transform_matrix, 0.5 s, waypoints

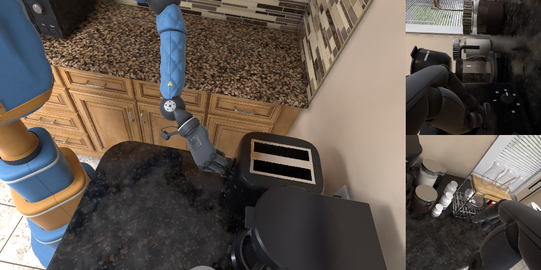R 430 42 417, 0 0 -100, 100 0 0, 96, tips 17 -13 122, 29 106 123, 6 107 125, -18 107 121. L 507 471 103, 53 58 -61, -83 50 -24, 0, tips 16 -39 124, 24 -49 124, 6 -44 71, -13 -41 64. Camera 723 180 700, -45 41 -79, 58 81 8
right matrix: -0.001 1.000 -0.002 0.430 1.000 0.001 0.000 0.042 0.000 -0.002 -1.000 0.417; gripper: 0.096; thumb: 0.017 -0.013 0.122; index: 0.029 0.106 0.123; middle: 0.006 0.107 0.125; ring: -0.018 0.107 0.121
left matrix: -0.166 -0.831 0.531 0.507 -0.639 0.501 0.584 0.471 -0.751 -0.243 -0.614 0.103; gripper: 0.000; thumb: 0.016 -0.039 0.124; index: 0.024 -0.049 0.124; middle: 0.006 -0.044 0.071; ring: -0.013 -0.041 0.064

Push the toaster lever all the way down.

right matrix: 0.000 1.000 -0.004 0.430 1.000 0.000 -0.001 0.043 -0.001 -0.004 -1.000 0.417
left matrix: -0.170 -0.832 0.528 0.493 -0.643 0.500 0.580 0.458 -0.747 -0.241 -0.620 0.126; gripper: 0.011; thumb: 0.016 -0.023 0.124; index: 0.025 -0.069 0.127; middle: 0.006 -0.044 0.074; ring: -0.013 -0.041 0.066
